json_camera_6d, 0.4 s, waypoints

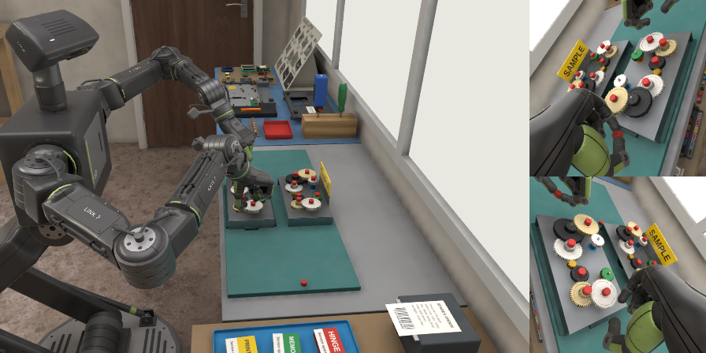R -35 73 1163, -2 87 49, 69 -34 64, 12, tips 18 28 107, 17 66 108, 6 44 72, -10 41 62, -22 39 57. L -78 -32 1361, -3 87 49, -83 -29 47, 2, tips 17 -34 106, 18 -57 108, 7 -45 63, -10 -43 56, -22 -42 51. Base. Camera 715, 2 -87 -49
{"right": {"position": [-0.035, 0.073, 1.163], "rotation": [-0.726, -0.352, 0.591, 0.688, -0.340, 0.641], "gripper": 0.012, "thumb": [0.018, 0.028, 0.107], "index": [0.017, 0.066, 0.108], "middle": [0.006, 0.044, 0.072], "ring": [-0.010, 0.041, 0.062], "little": [-0.022, 0.039, 0.057]}, "left": {"position": [-0.078, -0.032, 1.361], "rotation": [-0.552, 0.398, -0.732, -0.833, -0.292, 0.470], "gripper": 0.002, "thumb": [0.017, -0.034, 0.106], "index": [0.018, -0.057, 0.108], "middle": [0.007, -0.045, 0.063], "ring": [-0.010, -0.043, 0.056], "little": [-0.022, -0.042, 0.051]}, "base": [0.000, 0.000, 0.000]}

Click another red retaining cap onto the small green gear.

{"right": {"position": [0.013, 0.125, 1.095], "rotation": [-0.578, -0.409, 0.706, 0.816, -0.264, 0.514], "gripper": 0.011, "thumb": [0.018, 0.028, 0.107], "index": [0.017, 0.066, 0.108], "middle": [0.006, 0.044, 0.074], "ring": [-0.010, 0.041, 0.066], "little": [-0.021, 0.039, 0.059]}, "left": {"position": [-0.062, -0.010, 1.309], "rotation": [-0.686, 0.342, -0.642, -0.727, -0.350, 0.591], "gripper": 0.000, "thumb": [0.018, -0.039, 0.104], "index": [0.020, -0.050, 0.104], "middle": [0.007, -0.045, 0.063], "ring": [-0.011, -0.043, 0.056], "little": [-0.022, -0.042, 0.051]}, "base": [0.000, 0.000, 0.000]}
